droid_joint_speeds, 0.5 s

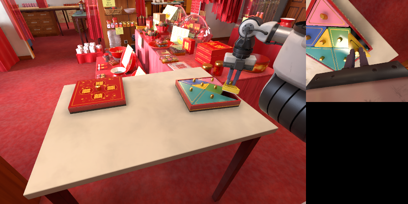R joints 91 89 -84 122 -88 95 -112, 596 -204 101, 0 1 -100, -60 -80 -1, 14. Torso joints 613. Base. Camera 124 294 441, 77 -21 -61, -27 -96 -1

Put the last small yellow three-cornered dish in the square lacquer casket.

[0.02, -0.03, -0.06, -0.02, -0.06, -0.04, -0.03, 1.00, 0.000, 0.000, 0.000, 0.000]
